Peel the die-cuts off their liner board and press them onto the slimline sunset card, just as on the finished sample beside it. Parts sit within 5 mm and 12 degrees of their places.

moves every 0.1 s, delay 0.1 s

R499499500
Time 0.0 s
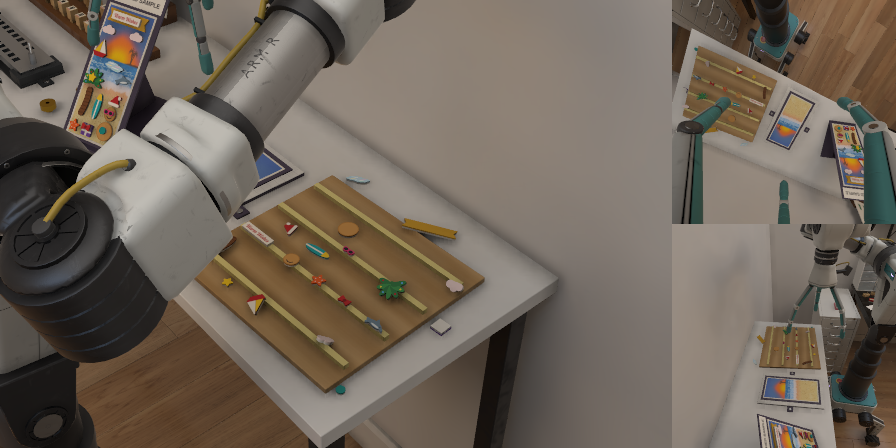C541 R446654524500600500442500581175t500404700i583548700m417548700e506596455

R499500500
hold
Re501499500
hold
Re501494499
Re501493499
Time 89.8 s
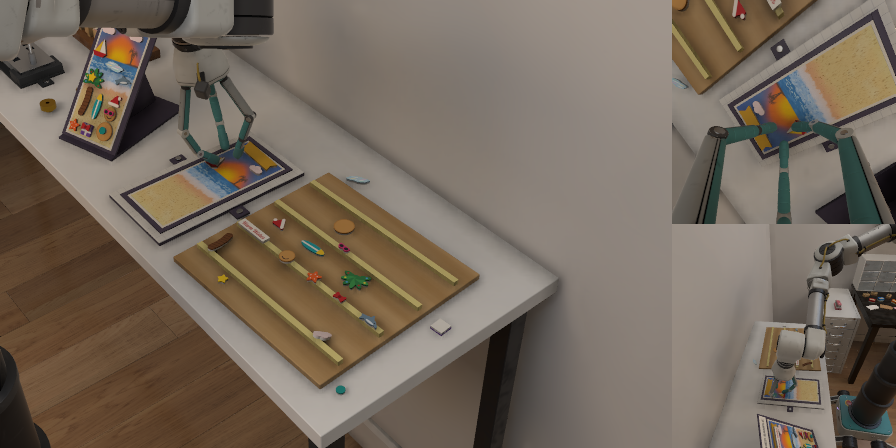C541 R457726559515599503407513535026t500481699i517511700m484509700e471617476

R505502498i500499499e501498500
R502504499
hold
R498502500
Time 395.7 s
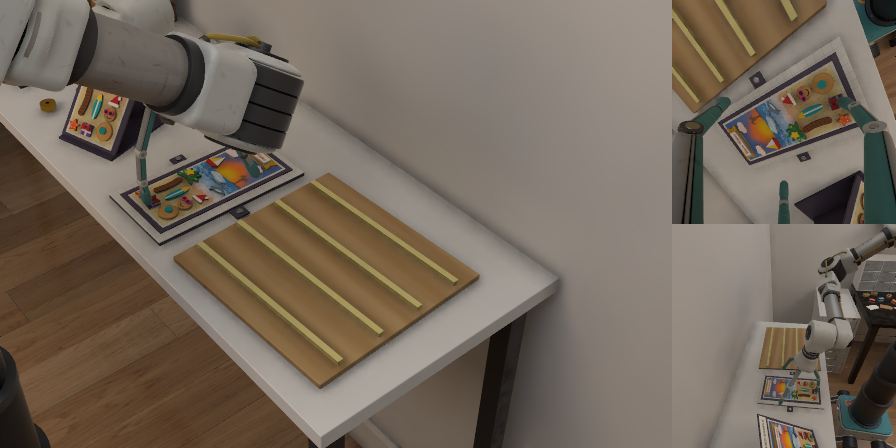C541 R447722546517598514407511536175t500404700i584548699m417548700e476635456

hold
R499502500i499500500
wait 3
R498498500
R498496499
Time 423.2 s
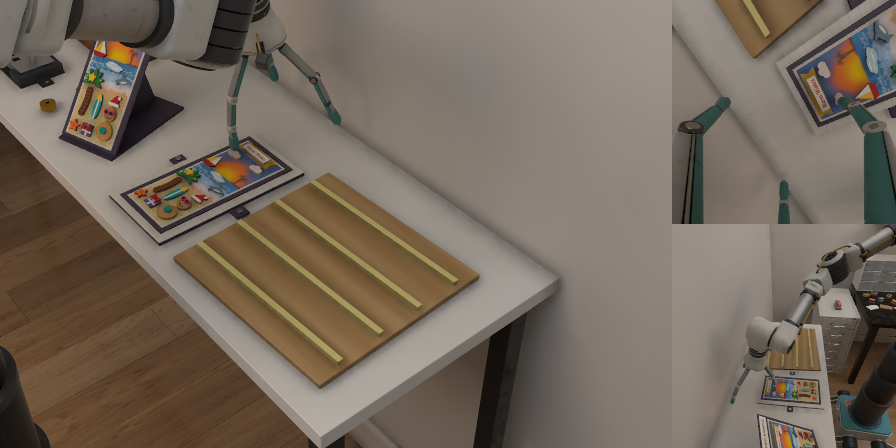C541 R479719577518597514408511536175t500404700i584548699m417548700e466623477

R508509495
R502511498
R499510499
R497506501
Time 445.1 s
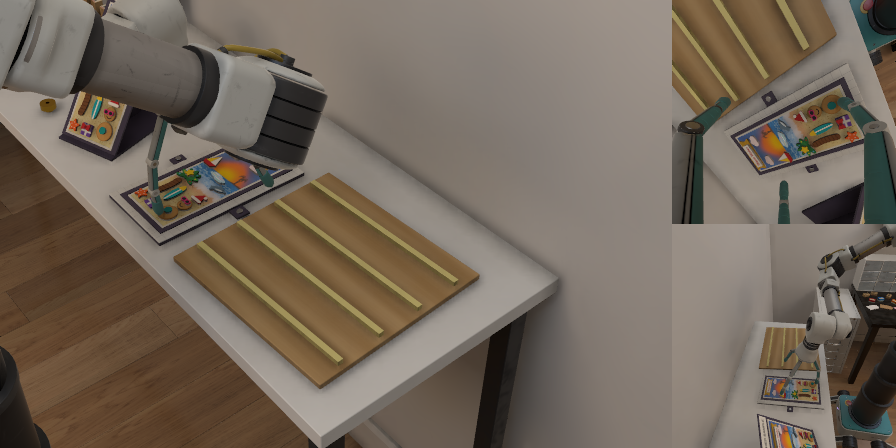C541 R452721538517597514408511536175t500404700i583548699m417548700e482634449

R500500504
R501499504
hold
hold
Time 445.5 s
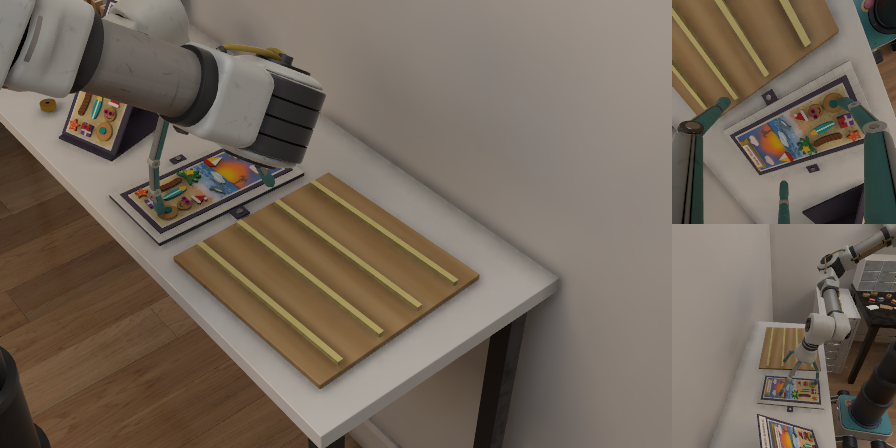C541 R453722539517597514407511536175t500404700i584548699m417548700e482634449

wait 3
R499500501
R500500501
hold
R500499501
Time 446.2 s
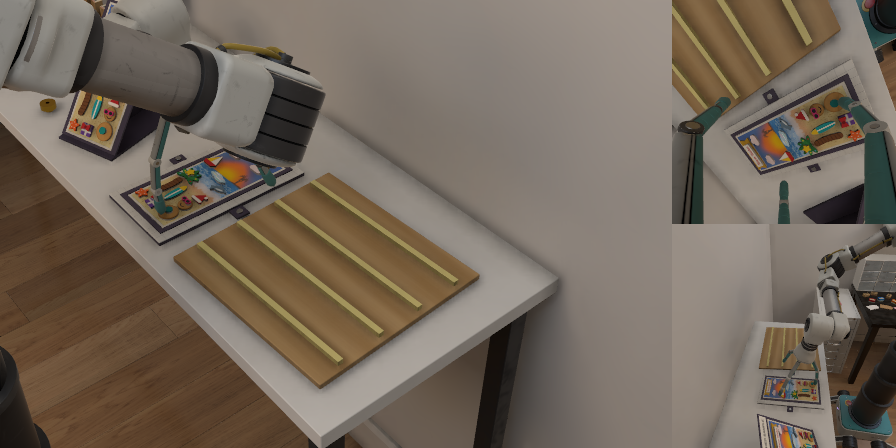C541 R453722540517597514407511536175t500404700i584549699m417548700e482634450

hold
Ri499499501
Ri498499501
hold
Ri497498501
R498499500
R497498498
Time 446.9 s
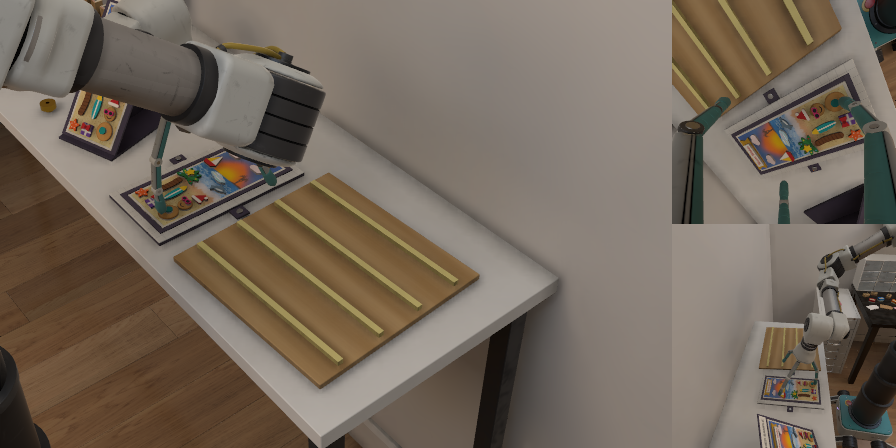C541 R453722540517597514407511536175t500404700i584549699m417548700e482634450

R496496499i497498501
R496495501
R493495510i500500501
R488496523i501501500
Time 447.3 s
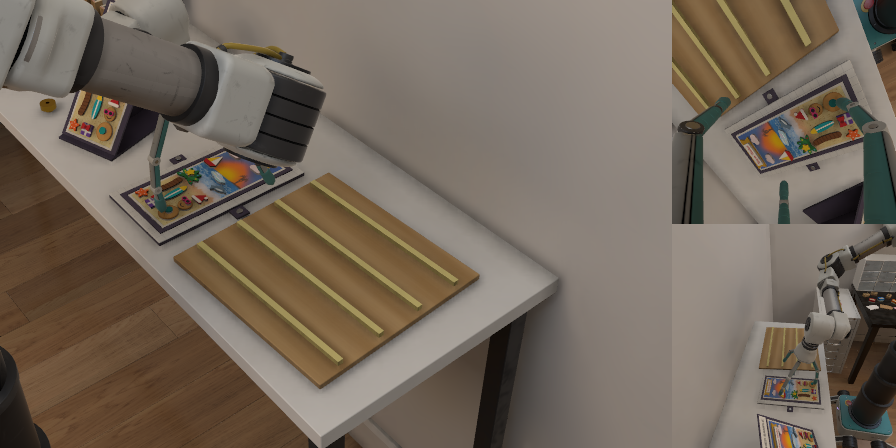C541 R452720540517597514407511536175t500404700i582547700m417548700e482634450

R487497527
R489498522i501500499
Ri501500499
R497501504
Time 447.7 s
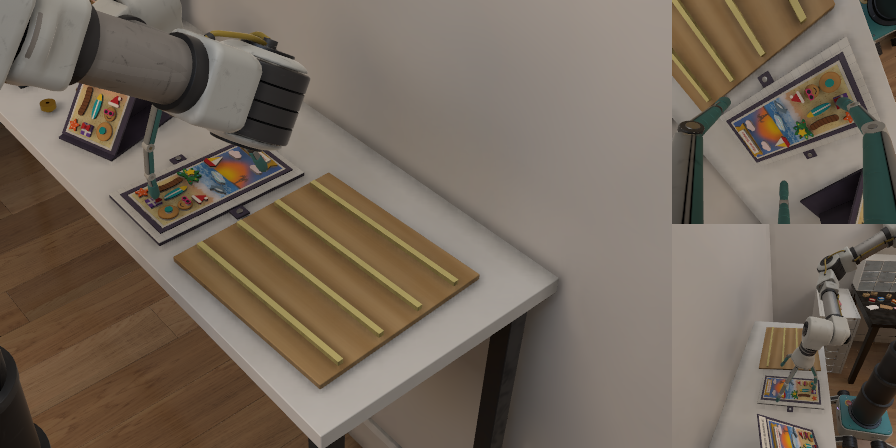C541 R449720547517597514408511536175t500404700i583548700m417548700e477634457

R498502501
hold
R499502500
hold
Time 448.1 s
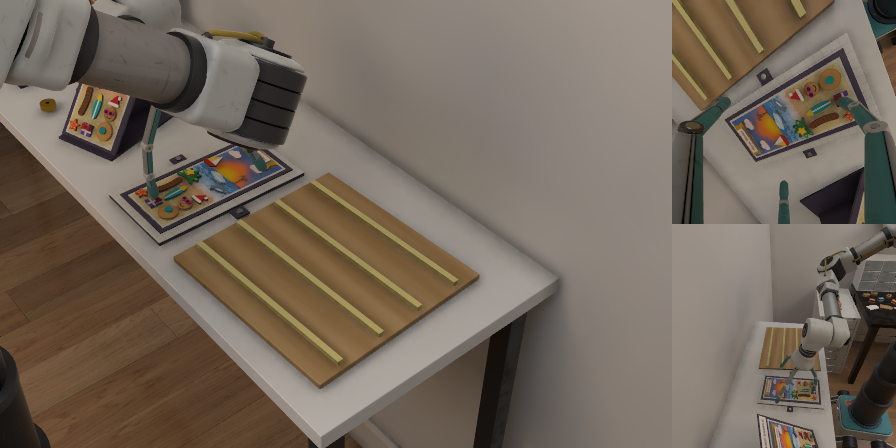C541 R449721547517597514408511536175t500404700i584548699m417548700e477634457

R499501500
hold
hold
R498500500
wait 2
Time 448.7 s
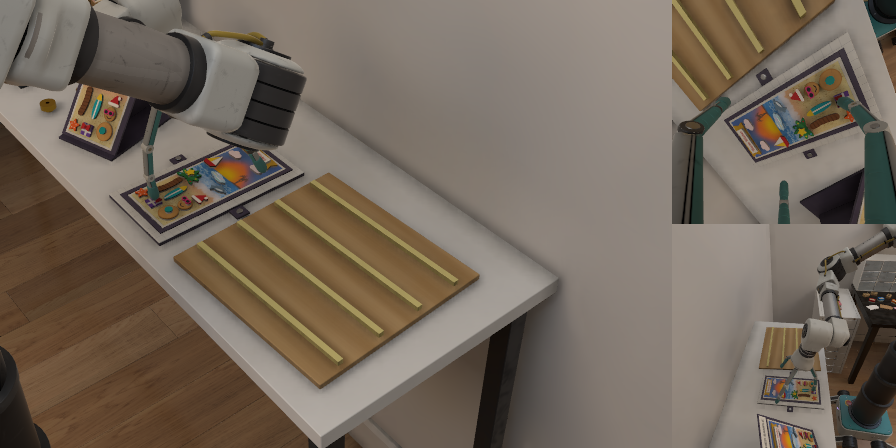C541 R449721547517597514407511536175t500404700i583548699m417548700e477634457

hold
R499500500
R499501500i500501501
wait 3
R499499500
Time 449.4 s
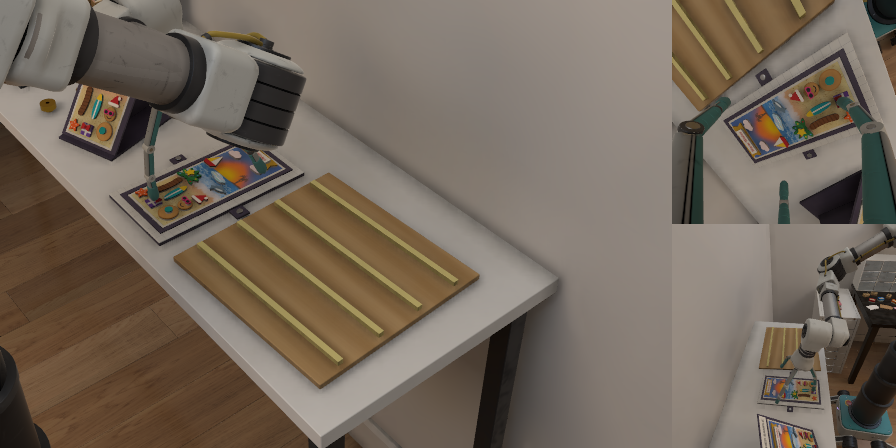C541 R449721547517598514407511536175t500404700i583548700m417548700e477634457

R499496501i500501499
R499492501
R499489503
R501491509i501500500
R503495514i500499500
